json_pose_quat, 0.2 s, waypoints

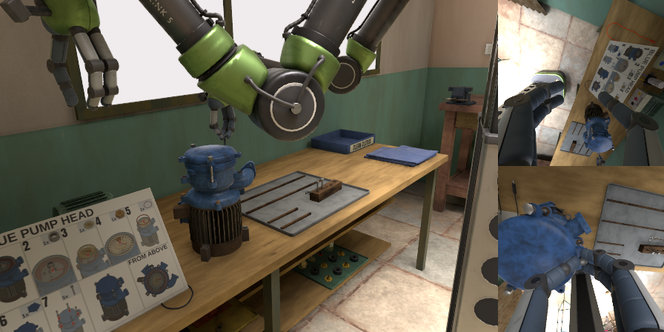R 609 -54 346, -1 -7 -100, -7 -100 7, 0, tips 0 -9 145, 12 7 146, -12 8 146. L 474 510 538, 0 -1 -100, 100 -6 0, 50, tips 0 34 145, 12 -33 147, -12 -33 146. Base. Camera 5 854 592, 47 -83 -31, -87 -48 -4
{"right": {"position": [0.609, -0.054, 0.346], "rotation": [0.037, 0.999, -0.033, -0.006], "gripper": 0.000, "thumb": [0.000, -0.009, 0.145], "index": [0.012, 0.007, 0.146], "middle": [-0.012, 0.008, 0.146]}, "left": {"position": [0.474, 0.510, 0.538], "rotation": [0.003, 0.729, 0.684, 0.000], "gripper": 0.050, "thumb": [0.000, 0.034, 0.145], "index": [0.012, -0.033, 0.147], "middle": [-0.012, -0.033, 0.146]}, "base": [0.000, 0.000, 0.000]}

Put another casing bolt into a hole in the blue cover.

{"right": {"position": [0.609, -0.053, 0.333], "rotation": [0.036, 0.999, -0.029, 0.000], "thumb": [0.000, -0.001, 0.141], "index": [0.012, 0.000, 0.142], "middle": [-0.012, 0.001, 0.143]}, "left": {"position": [0.474, 0.510, 0.537], "thumb": [0.000, 0.035, 0.146]}}
